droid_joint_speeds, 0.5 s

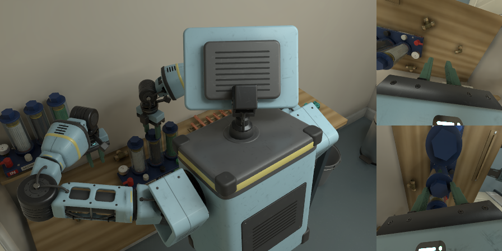R joints 120 -6 -118 70 -58 71 137, 472 68 216, 0 1 -100, -95 -31 -1, 52. L joints 121 63 -104 113 100 -91 48, 404 329 264, 0 0 -100, 0 100 0, 30. Torso joints 510. Base. Camera -500 500 1190, 63 -40 -67, -55 -84 -2

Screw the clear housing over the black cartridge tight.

[0.06, 0.02, 0.04, 0.01, 0.02, 0.06, -0.02, 0.53, 0.00, 0.00, 0.00, 0.00, 0.00, 0.00, 0.00, 0.72, 0.000, 0.000, 0.000, 0.000]
